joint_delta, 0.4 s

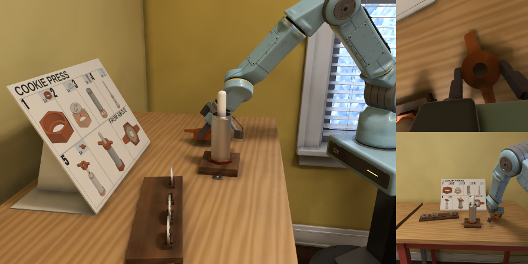R joints -20 44 -29 103 -1 8 33, 667 -57 899, 48 -31 -82, -53 -85 1, 61. Torso joints 502. Base. Camera 918 922 1256, -23 -92 -33, -97 24 0

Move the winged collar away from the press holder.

R609379682460390692248491 B500500500
